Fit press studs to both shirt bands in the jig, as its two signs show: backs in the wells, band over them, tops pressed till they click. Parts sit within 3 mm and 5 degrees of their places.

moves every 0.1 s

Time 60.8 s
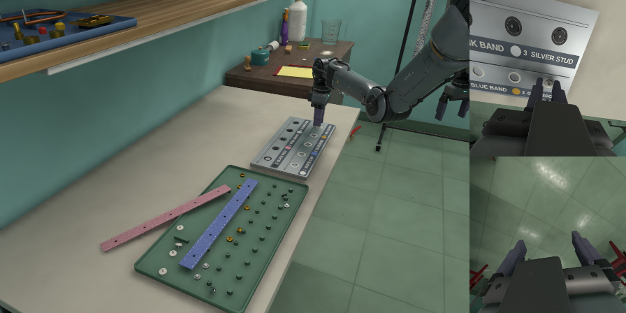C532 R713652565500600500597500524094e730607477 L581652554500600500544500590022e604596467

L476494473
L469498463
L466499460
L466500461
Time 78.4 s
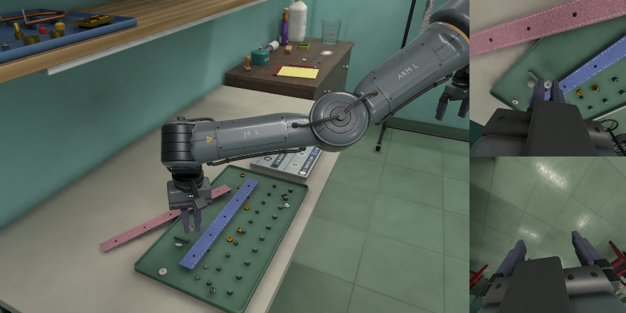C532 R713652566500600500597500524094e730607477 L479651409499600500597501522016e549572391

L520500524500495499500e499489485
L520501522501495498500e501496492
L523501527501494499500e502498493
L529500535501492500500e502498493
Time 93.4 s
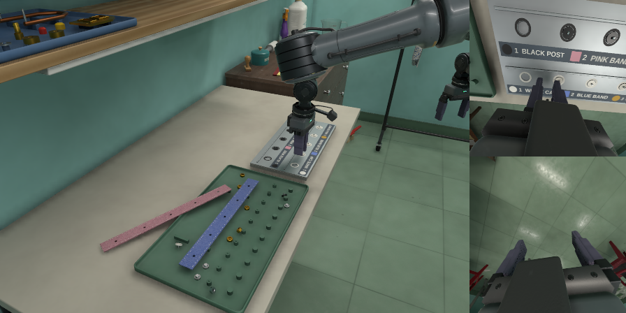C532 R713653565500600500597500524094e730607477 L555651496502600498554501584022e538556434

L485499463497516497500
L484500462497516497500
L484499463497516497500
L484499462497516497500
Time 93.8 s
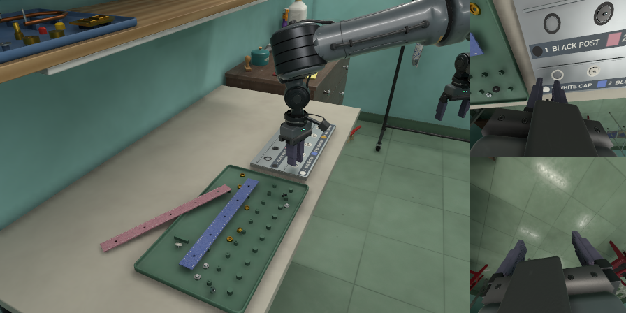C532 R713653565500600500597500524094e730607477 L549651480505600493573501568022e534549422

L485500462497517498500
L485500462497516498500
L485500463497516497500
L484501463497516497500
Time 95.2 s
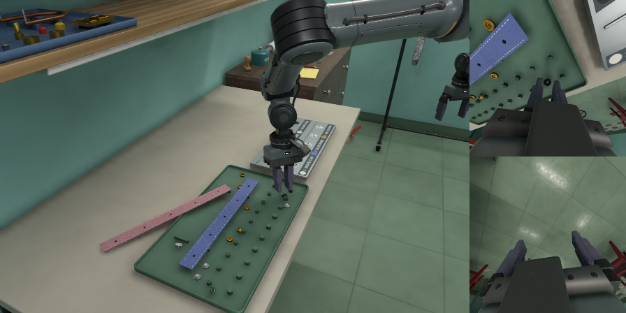C532 R713653565500600500597500524094e730607477 L537654450506598484594500535022e533537406

L500504500500501500500
L501508500500502500500
L501509500
L500509500
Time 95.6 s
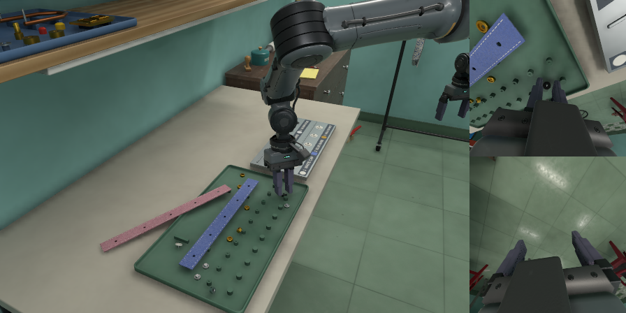C532 R713653565500600500597500524094e730607477 L537657450506598484594500533022e533539407

L499507500
L500504501
hold
hold
L500500499500500500488
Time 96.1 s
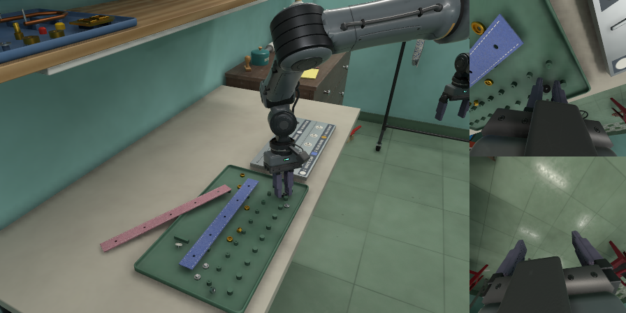C532 R713653565500600500597500524094e730607477 L537659450506598484594500533022e533540408

hold
L500500500
hold
hold
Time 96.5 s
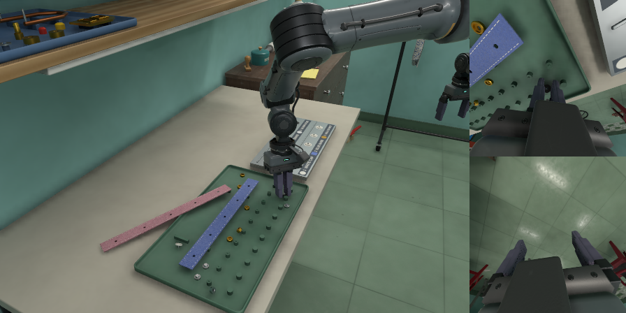C532 R713653565500600500597500524094e730607477 L537659450506598484594500533016e533540408

hold
L500500500500500500493
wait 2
L499492501
L498486503501500501500
L495490508507500503500
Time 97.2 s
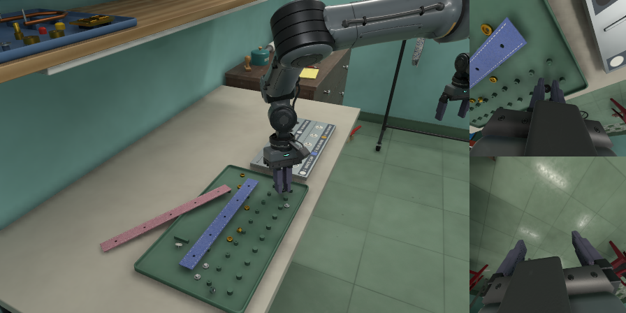C532 R713653565500600500597500524094e730607477 L537655452505599486594500533016e533538407

L493497512512500504500
L494500511511500503500
L496500508507500502500
L498499505504500501500
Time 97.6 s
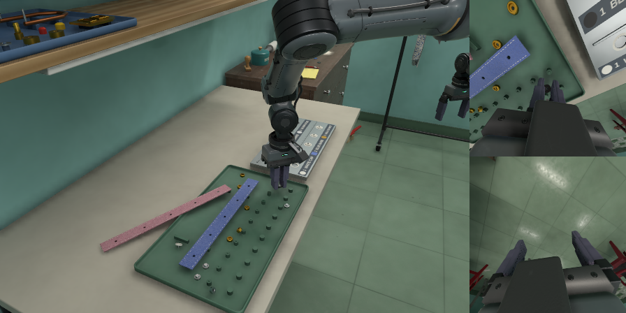C532 R713653565500600500597500524094e730607477 L534655456500600499594500533016e533534403

hold
hold
hold
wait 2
L501501500
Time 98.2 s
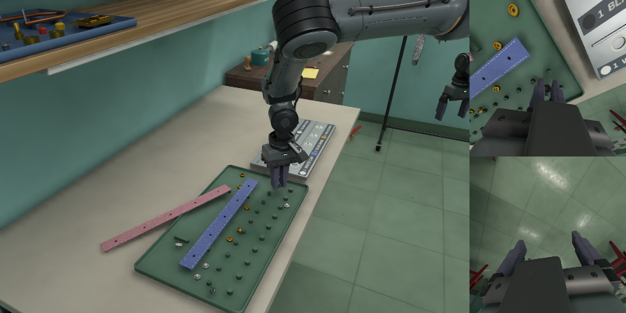C532 R713653565500600500597500524094e730607477 L534655456500600500594500533016e533533402

hold
hold
hold
L500505500
L501509500
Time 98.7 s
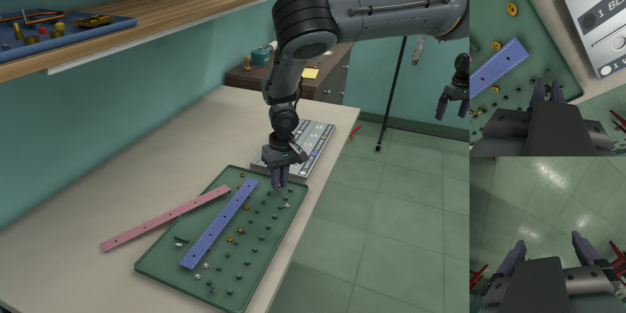C532 R713653565500600500597500524094e730607477 L534656456500600500594500533016e533534403

L501509500
L500506500500500500510
L500503500500500500507
hold
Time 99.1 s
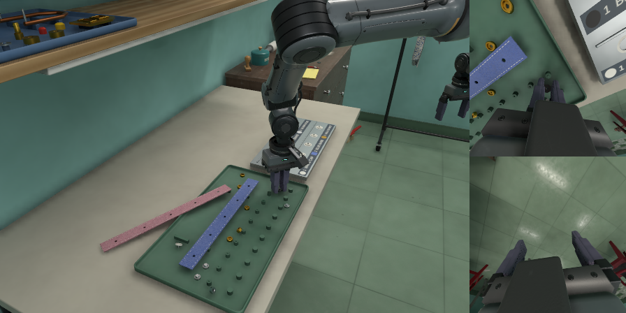C532 R713653565500600500597500524094e730607477 L535658456500600500594500533023e533536404

hold
hold
hold
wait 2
L501501497
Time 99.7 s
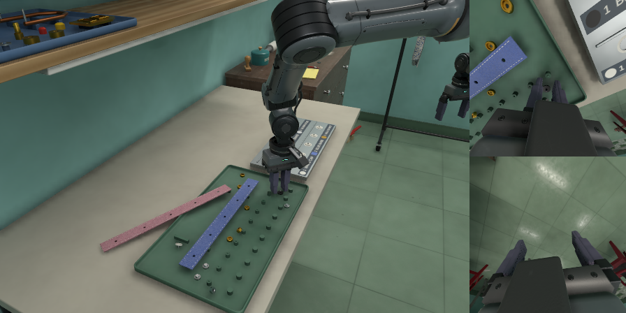C532 R713653565500600500597500524094e730607477 L535658456500600500594500533023e533536404

L502502494
L502502493
L502501495
hold
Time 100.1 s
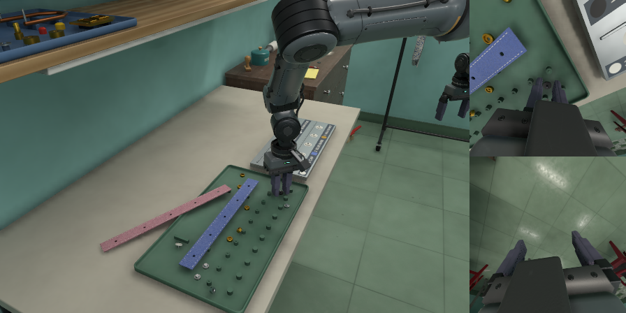C532 R713653565500600500597500524094e730607477 L536659453500600500594500533023e533535403

hold
L500500500500500500487
hold
hold
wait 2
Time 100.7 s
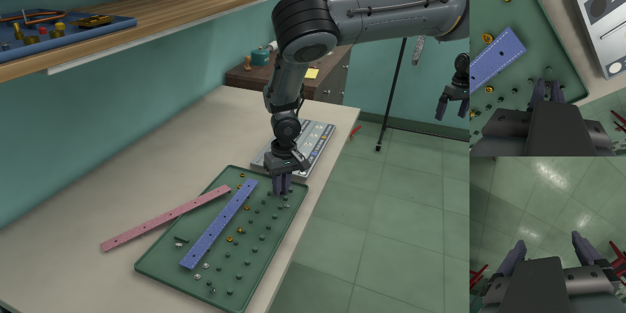C532 R713653565500600500597500524094e730607477 L536659453500600500594500533016e533535403

hold
hold
L500500500500500500493
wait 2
L500491500
L499483501500499500500
L498482508500496500500
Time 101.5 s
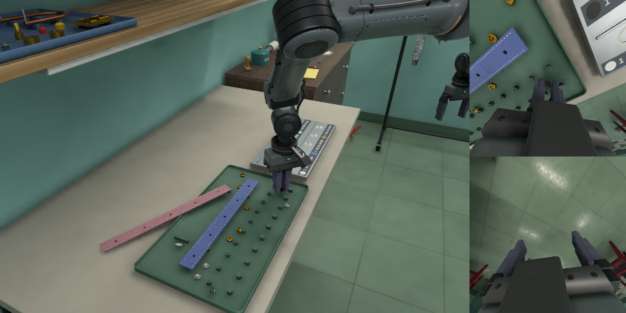C532 R713653565500600500597500524094e730607477 L536655453500600500594500534016e533532401

L498486516500491500500
L498492524500487500500
L497498529499484500500
L496500531500483500500
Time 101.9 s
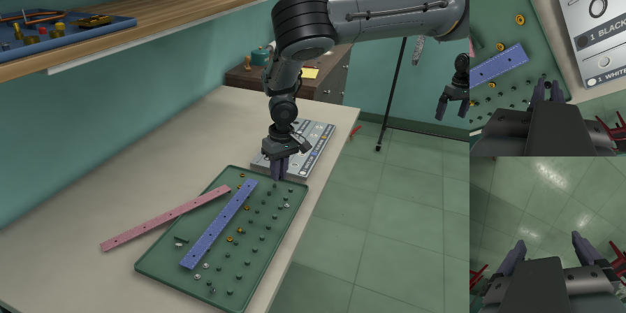C532 R713653565500600500597500524094e730607477 L534652463500600500586500551016e533536405

L496500531500482500500
L496500530500482500500
L497500531500483501500e501513523
L496500531500483501500e502512524
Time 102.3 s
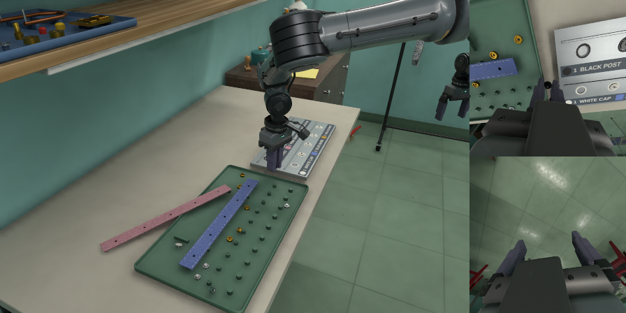C532 R713653565500600500597500524094e730607477 L532652477500600500569500572016e533543414

L496500531500483500500
L496502529500483500500
L497503529500485500500
L497505526500490500500
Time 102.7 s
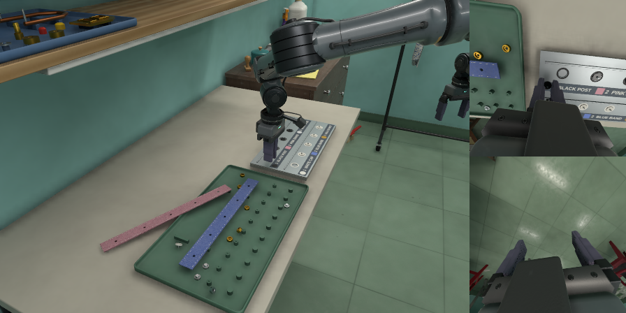C532 R713653565500600500597500524094e730607477 L530652490500600500549500587016e535550425

L498507521500494500500
L498505514
L499503507500499501500
hold
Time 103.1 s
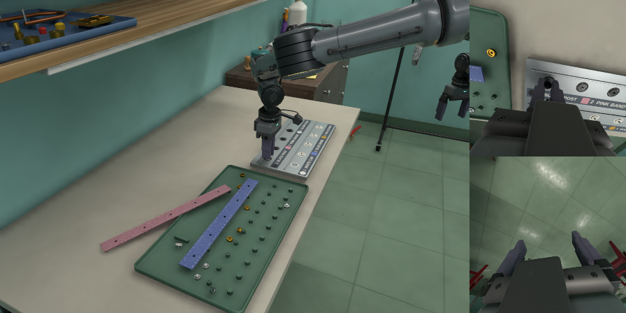C532 R713653565500600500597500524094e730607477 L529654497500600500544500590016e537553431

L500501500500500500500
hold
hold
L500503501
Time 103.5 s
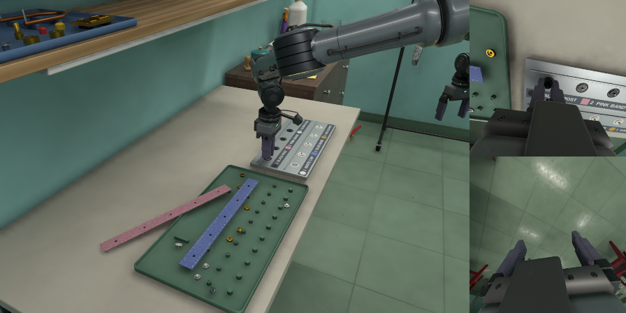C532 R713653565500600500597500524094e730607477 L529655497500600500544500590016e537553432

L500505502
L501505501
L501504500500500500510
L500503500500500500506
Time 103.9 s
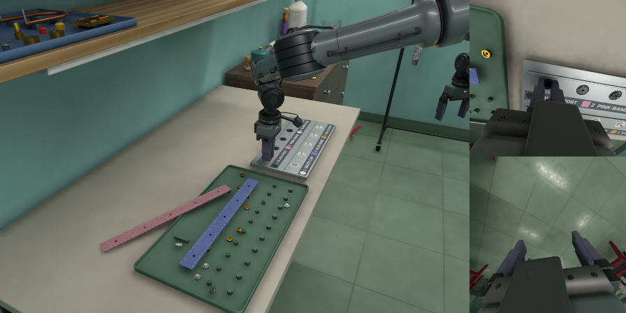C532 R713653565500600500597500524094e730607477 L530657497500600500544500590016e537555432

hold
hold
hold
hold
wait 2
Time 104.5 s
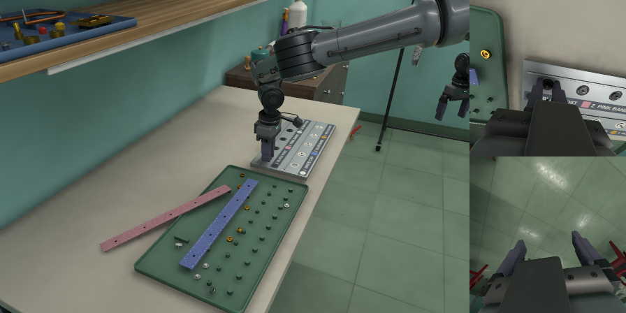C532 R713653565500600500597500524094e730607477 L530657497500600500544500590022e537555433

L499490499
L497483495500501500500
L488486482502508501500
L479494468503515501500
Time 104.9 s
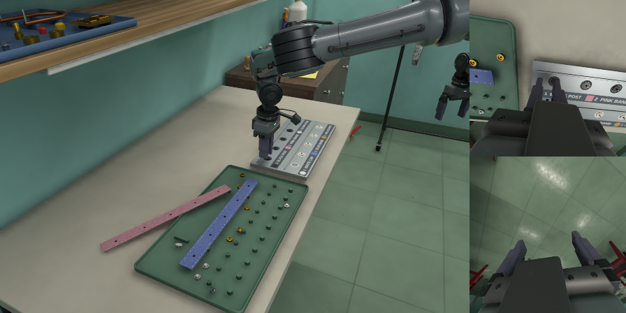C532 R713652566500600500597500524094e730607477 L526652492499600502551499586022e535551428

L474498461503517501500
L473499460504518501500
L474500460504518501500
L473500459504518501500
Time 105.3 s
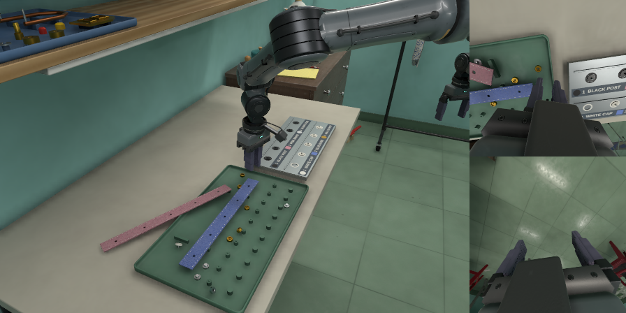C532 R713653565500600500597500524094e730607477 L515651474499600507573496569022e533541412

L473500460504518502500
L473499460504518502500
L474499460504518501500
L474500459503518501503
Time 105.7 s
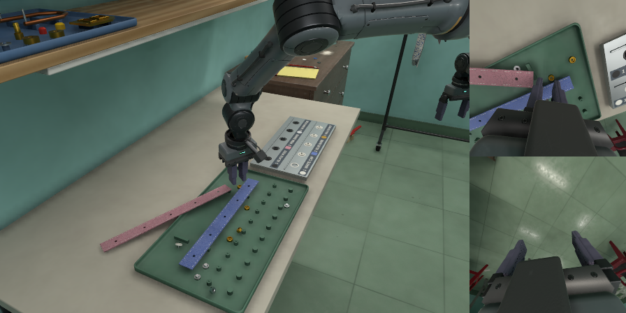C532 R713653565500600500597500524094e730607477 L503651456499599514589494546022e533531401

L473500459503518502500
L473499460504518502500
L474499460504518501500
L474499459504518501500
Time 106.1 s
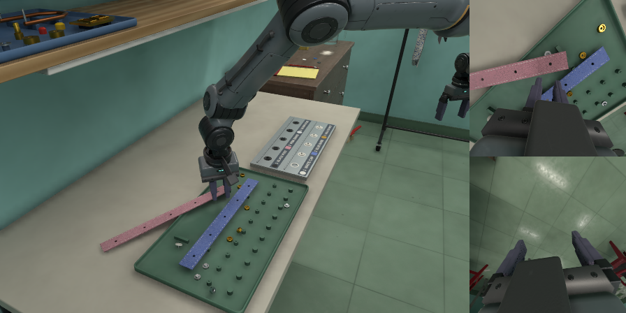C532 R713653565500600500597500524094e730607477 L492651437502598519598495519025e534525396

L474499460504518502500
L474500460504518502500
L474500459504518502500
L475500460503517502500
